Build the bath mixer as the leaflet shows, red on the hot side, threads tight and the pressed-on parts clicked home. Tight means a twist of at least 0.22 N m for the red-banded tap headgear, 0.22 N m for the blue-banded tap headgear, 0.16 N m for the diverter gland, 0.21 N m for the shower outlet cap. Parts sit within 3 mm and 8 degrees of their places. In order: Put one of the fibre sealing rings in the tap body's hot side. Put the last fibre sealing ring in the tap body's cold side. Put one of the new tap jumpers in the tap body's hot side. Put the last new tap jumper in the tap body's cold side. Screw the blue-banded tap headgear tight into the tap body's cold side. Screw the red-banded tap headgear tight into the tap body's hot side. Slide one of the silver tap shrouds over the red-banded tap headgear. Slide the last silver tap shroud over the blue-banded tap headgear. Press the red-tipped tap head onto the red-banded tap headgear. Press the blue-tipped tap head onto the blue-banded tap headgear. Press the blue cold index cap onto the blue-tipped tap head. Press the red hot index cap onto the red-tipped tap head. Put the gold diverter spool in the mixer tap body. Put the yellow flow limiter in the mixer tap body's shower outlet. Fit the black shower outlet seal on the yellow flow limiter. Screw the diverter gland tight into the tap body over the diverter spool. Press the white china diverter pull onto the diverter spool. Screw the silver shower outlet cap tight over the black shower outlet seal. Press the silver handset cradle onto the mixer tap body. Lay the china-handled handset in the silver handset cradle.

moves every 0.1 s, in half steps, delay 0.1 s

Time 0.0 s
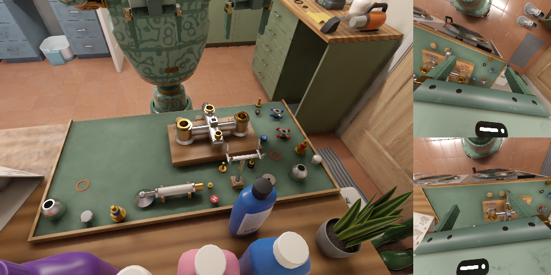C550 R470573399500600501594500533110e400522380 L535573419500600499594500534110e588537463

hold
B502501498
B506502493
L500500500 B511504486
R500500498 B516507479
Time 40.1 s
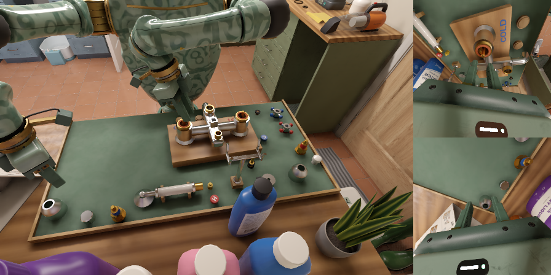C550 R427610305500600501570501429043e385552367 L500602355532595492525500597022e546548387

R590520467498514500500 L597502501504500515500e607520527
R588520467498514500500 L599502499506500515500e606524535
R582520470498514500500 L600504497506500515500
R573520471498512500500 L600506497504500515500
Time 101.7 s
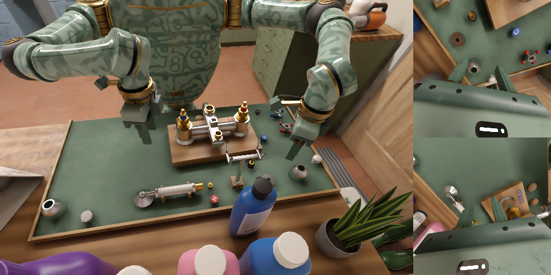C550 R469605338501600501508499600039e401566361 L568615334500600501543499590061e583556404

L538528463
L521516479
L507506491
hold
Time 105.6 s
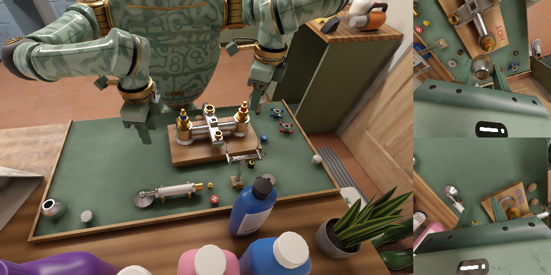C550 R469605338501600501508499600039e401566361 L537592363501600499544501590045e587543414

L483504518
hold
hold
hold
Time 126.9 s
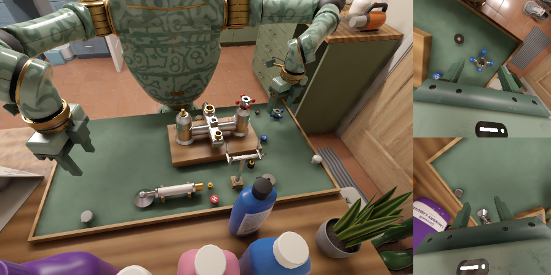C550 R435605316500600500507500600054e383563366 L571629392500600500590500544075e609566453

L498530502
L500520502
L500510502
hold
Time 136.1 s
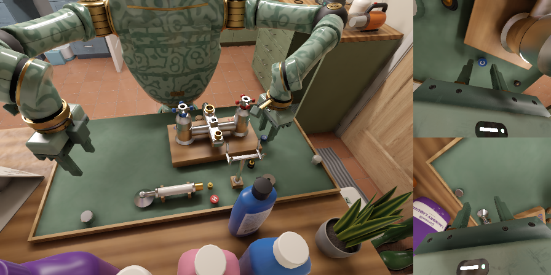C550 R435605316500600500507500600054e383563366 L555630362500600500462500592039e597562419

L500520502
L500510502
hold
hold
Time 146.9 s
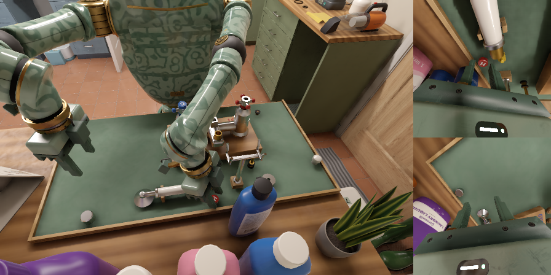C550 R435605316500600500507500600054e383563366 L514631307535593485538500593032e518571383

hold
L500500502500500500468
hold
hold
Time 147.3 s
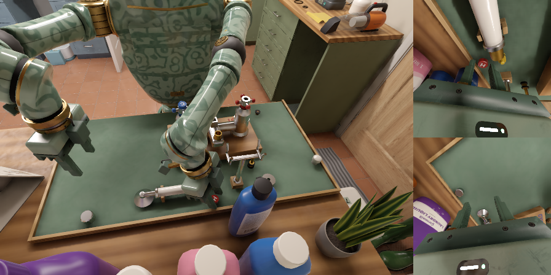C550 R435605316500600500507500600054e383563366 L514631307535593485538500592021e519571383

hold
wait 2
L500480502
L500460502
L502434502
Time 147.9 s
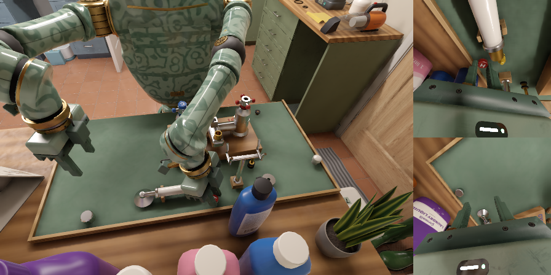C550 R435605316500600500507500600054e383563366 L514627307535593485538500592020e519568383

L502414502
L501400504
L499394508
L498392512
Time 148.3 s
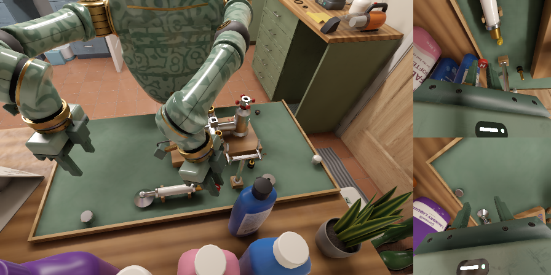C550 R435605316500600500507500600054e383563366 L514610307535593485538501592020e519557384

L499394518500500498500
L498406528
L496426538
L498454554
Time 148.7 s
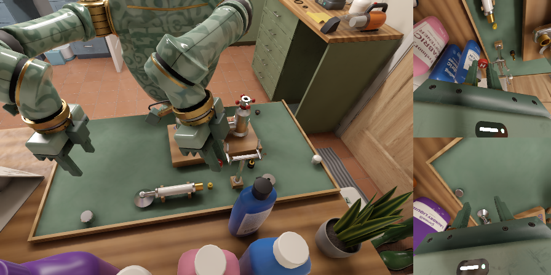C550 R435605316500600500507500600054e383563366 L513587313535592485538501592020e522543387

L499480573
L506494592
L516500604e596454533
L528504608504498501500e595466537
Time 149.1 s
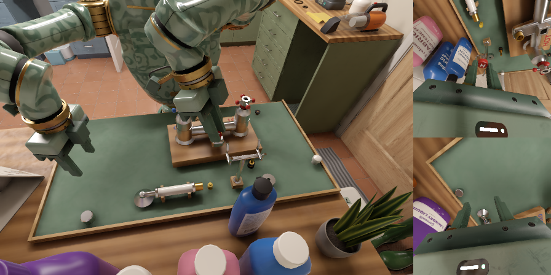C550 R435605316500600500507499600054e383563366 L513584328535592484539502592020e541530394

L536506607e591474540
L545506602
L554506597
L561508586
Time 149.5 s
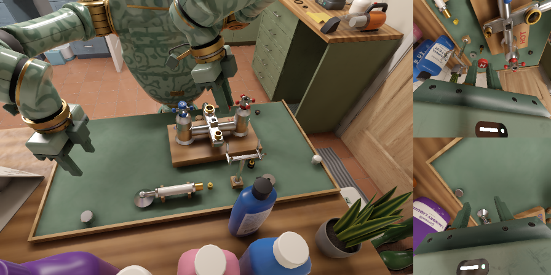C550 R435605316500600500507499600054e383563366 L523585353535592484539501592020e561525404

L566508573
L555508553
L537506536
L517504519
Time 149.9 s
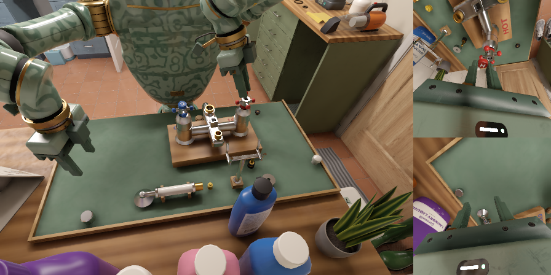C550 R435605316500600500507500600054e383563366 L534587365535593485538501592020e573525413

hold
hold
L500500500
hold
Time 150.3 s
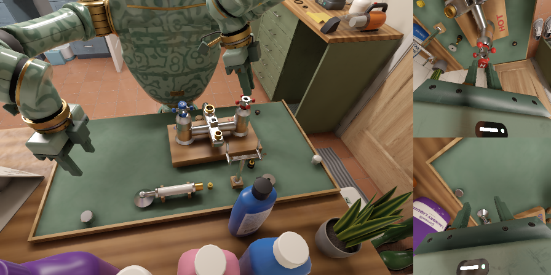C550 R435605316500600500507500600054e383563366 L535587365535593485538500592020e574525413

hold
hold
L502500500
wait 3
L498510502504500499500
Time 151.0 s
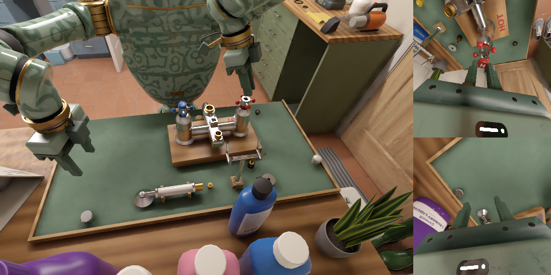C550 R435605316500600500507500600054e383563366 L535587365535593485538500592020e574525413

L495522503509500497500
L496524501
L498518500
L500516502
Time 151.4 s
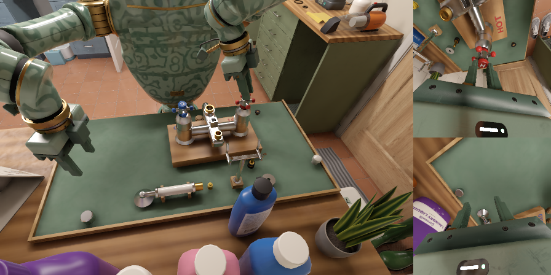C550 R435605316500600500507500600054e383563366 L534591365536593489538496592020e573527411

L500524502
L500518500
L500516500
L500506500
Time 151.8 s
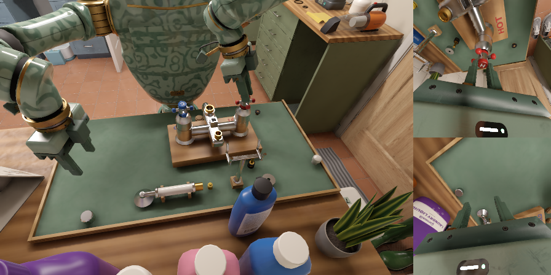C550 R435605317500600500507500600054e383563366 L534592366537592488538497592020e573527410

L500496500
L500494500
L500492502
hold
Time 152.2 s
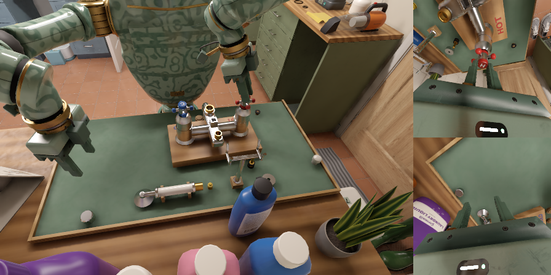C550 R435605316500600500507500600054e383563366 L535592365536593489538496592020e573527410

hold
L500492502500500498511
hold
L498494502
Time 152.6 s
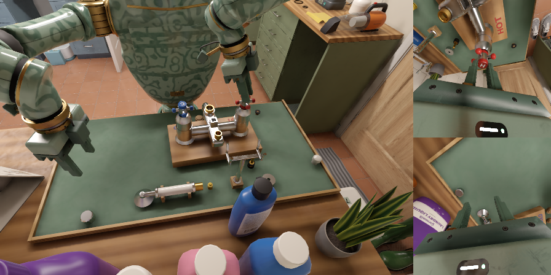C550 R435605316500600500507500600054e383563366 L535591366536593489538496592031e573527411

hold
hold
hold
hold
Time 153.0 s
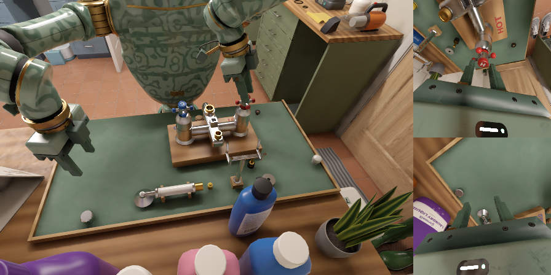C550 R435605316500600500507500600054e383563366 L534591365537592489538496592031e572527410

L500486500496500501500
L501474494491502505500
L504476484493508503500
L508486473498514502486
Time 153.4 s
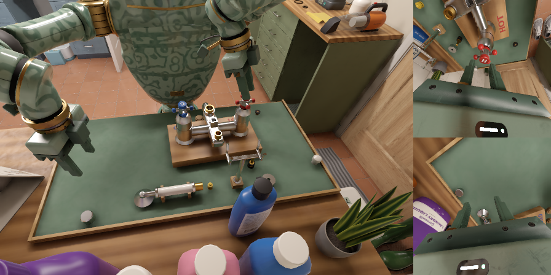C550 R435605316500600500507500600054e383563366 L535587363534593484542500591031e574526412

L509502457500522500500
L513518445500528500500
L513540441500532500500
L515558440500532500500
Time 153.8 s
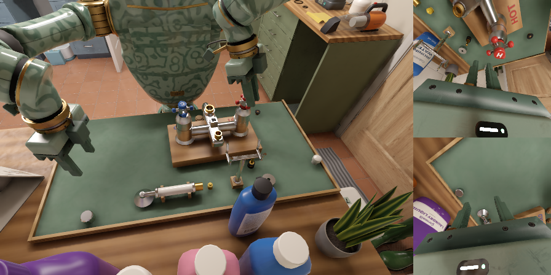C550 R435605316500600500507500600054e383563366 L537591353531593479557500582017e574529410

L515572442498530500500
L513578445498528500500
L510576451500526502500
L509566455500524502500
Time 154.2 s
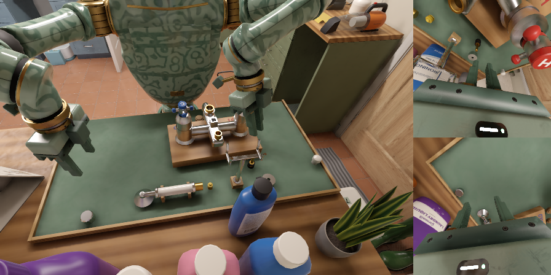C550 R435605316500600500507500600054e383563366 L540607341526593473573499568017e576540404

L507550467498518500500
L505534481498512500500
L501516492
hold
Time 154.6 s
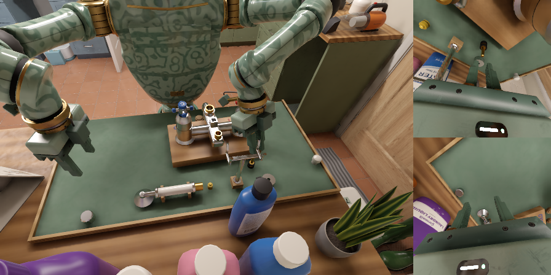C550 R435605316500600500507500600054e383563366 L542615335523593470579500561017e576545402

hold
L500500502
L500502502
L498512502
L496522501
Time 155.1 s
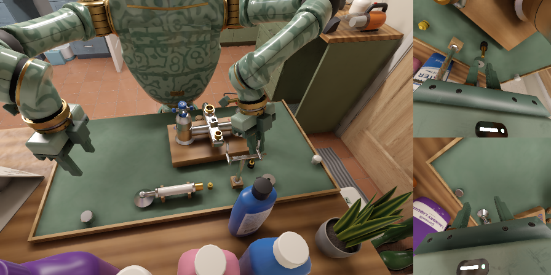C550 R435605316500600500507500600054e383563366 L541617335523593470579500561017e576546401

L498530502
L500534502
L500530502
L500522502
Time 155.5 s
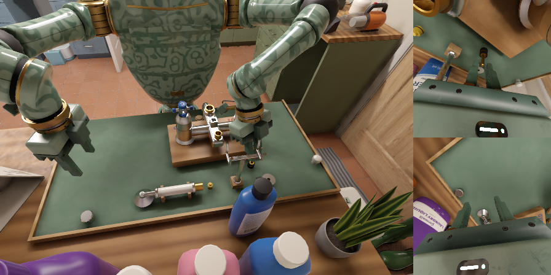C550 R435605316500600500507500600054e383563366 L541624335523593470579500561017e576549400

hold
hold
hold
L500500502500500500482
hold
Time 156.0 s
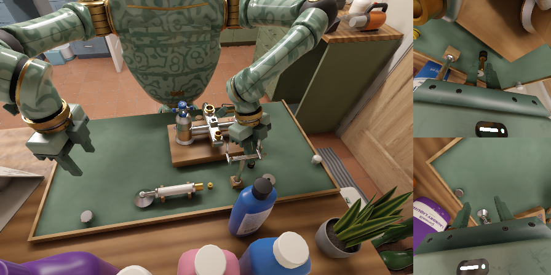C550 R435605316500600500507500600054e383563366 L541625335523593470579500561017e576550400

hold
hold
hold
hold
L500480502
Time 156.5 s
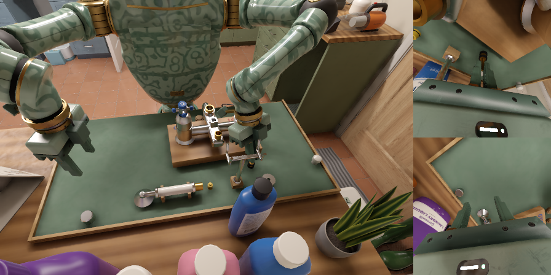C550 R435605316500600500507500600054e383563366 L541625335523593470579500561007e576550400

L497460504
L488438514
L478424527
L467416541
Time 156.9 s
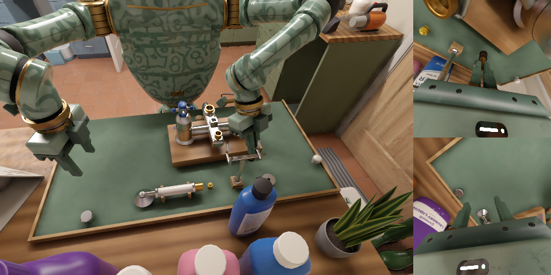C550 R435605316500600500507500600054e383563366 L538611339523593470579500561007e576543402

L457418554
L447430567
L440444574
L437464581
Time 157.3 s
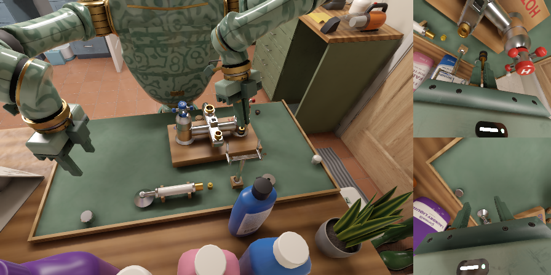C550 R435605316500600500507500600054e383563366 L528598351523592469579500561007e573532407

L434484585
L434500583
L437510577
L452512559
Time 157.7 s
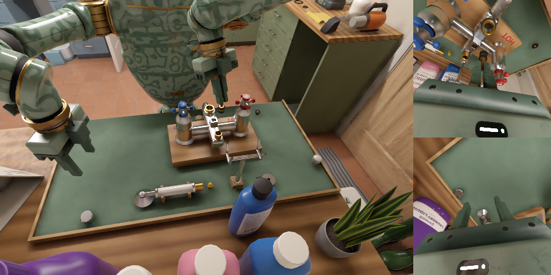C550 R435605316500600500507500600054e383563366 L514597368523592469579500561007e567528405

L468510539
L484506522
hold
hold
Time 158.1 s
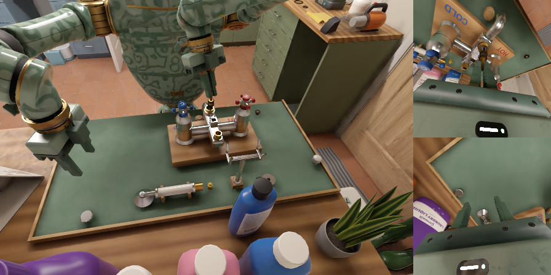C550 R435605316500600500507500600054e383563366 L510598374523593470579500561007e564528404

hold
L496508501
L495518503
L498520502
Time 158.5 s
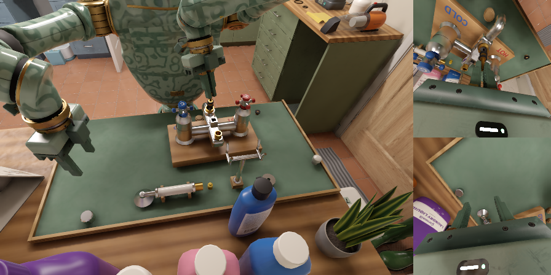C550 R435605316500600500507500600054e383563366 L509600374523593470579500561007e564529403

L500518502
L500518502
L500520502
L500520502
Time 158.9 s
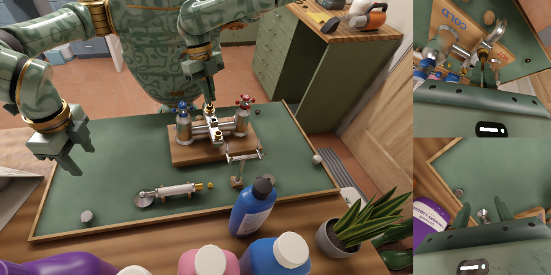C550 R435605316500600500507500600054e383563366 L509605374523593470579500561007e563531401

L500516502
L500510500
hold
hold
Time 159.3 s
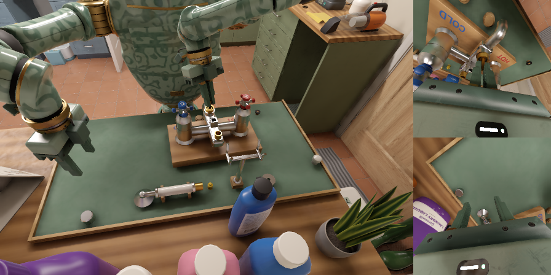C550 R435605316500600500507500600054e383563366 L509607374523593470579500561007e563532400

hold
L500502500500500500515
hold
hold
hold
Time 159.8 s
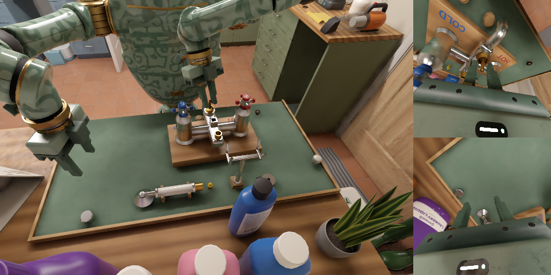C550 R435605316500600500507500600054e383563366 L509607374523593470579500561022e563532400

L500490502
L500474502e505494507
L501464496500498500500
L502464488500494500500
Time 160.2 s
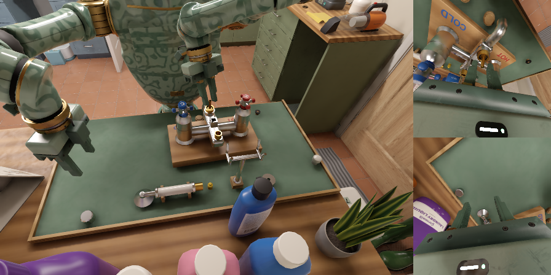C550 R435605316500600500507500600054e383563366 L509603373523593470579500561022e564531401

L502474474502486500503
L501486458502476502500
L502496446502470502500
L503504440502468502500
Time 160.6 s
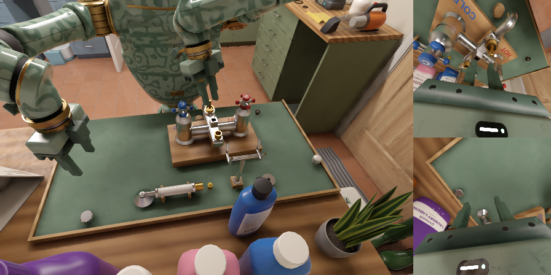C550 R435605316500600500507500600054e383563366 L510599365526593476568500573025e561531400

L504510438502466502500
L502514436500466502500
L502516436499466504500
L502516436499466504500
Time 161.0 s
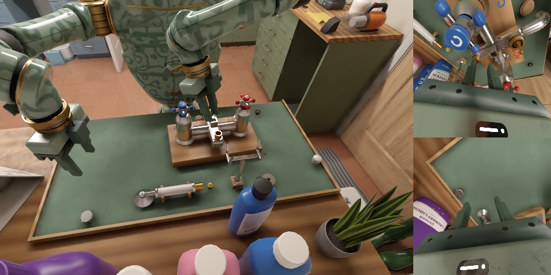C550 R435605316500600500507500600054e383563366 L510602351529594485547500588025e554535395

L502518436499466504500
L502518436499466504500
L502518438499466504500
L500518437499466504500
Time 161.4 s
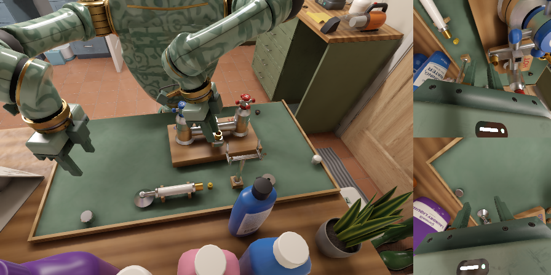C550 R435605316500600500507500600054e383563366 L511606337529595494523500597025e546541389

L500520435497466504500
L500520433497466504500
L499526439497468504500
L498538447497472504500
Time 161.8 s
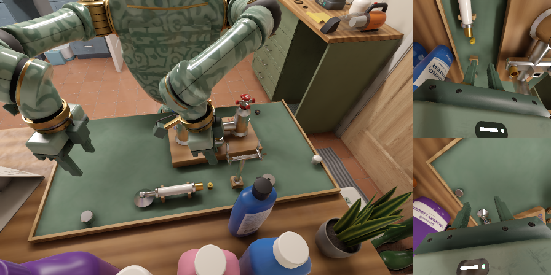C550 R435605316500600500507500600054e383563366 L511611323527596501497499600025e532551384

L500542462498480502500
L499540478498490502500
L499528492
L500514498
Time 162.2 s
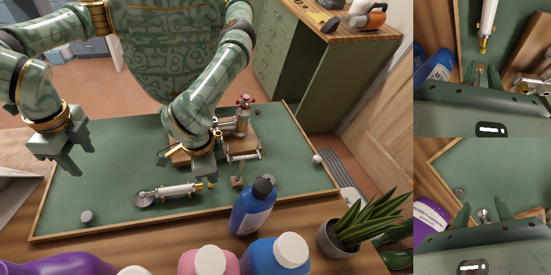C550 R435605316500600500507500600054e383563366 L512620317526597504487500599025e524561383

hold
hold
hold
hold
L500510500
